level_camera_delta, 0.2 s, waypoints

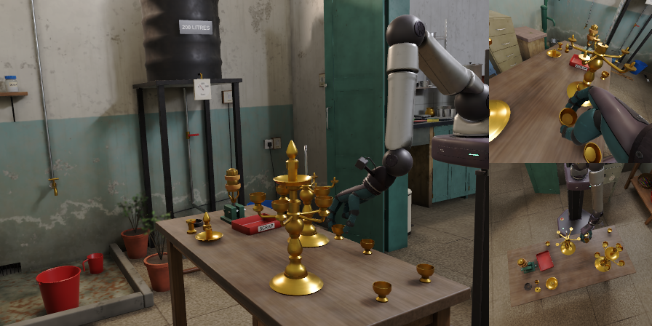R 249 374 1176, -35 91 -23, -56 0 83, 34, tips 15 24 124, 23 72 125, 6 72 125, -10 42 56, -22 42 51. Base. Camera 462, -1 15 99, 100 5 0

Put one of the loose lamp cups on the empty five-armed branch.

R507429507500501500485t500510498i499494499m500495499r500500500l501499501
